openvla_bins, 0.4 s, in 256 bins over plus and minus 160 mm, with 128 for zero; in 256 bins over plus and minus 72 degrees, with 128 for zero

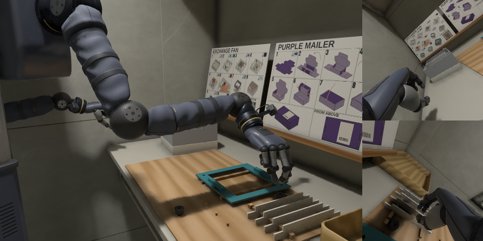R 242 142 699, 13 99 0, 41 -5 -91, 11, tips 15 34 124, 24 60 126, 7 60 125, -10 40 66, -22 39 60. L -280 12 1175, 48 76 44, -72 63 -29, 12, tips 15 -28 124, 15 -66 125, 6 -44 74, -10 -40 66, -21 -40 59. Base. Camera 1189, -3 -98 -22

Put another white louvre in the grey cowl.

132 153 128 128 130 128 28 128 128 128 128 128 128 128 128 128 128 128 128 128 128 128 128 128 128 128 128 128 31 128 128 128 128 128 128 128 128 128 128 128 128 128 128 128 128 128 128
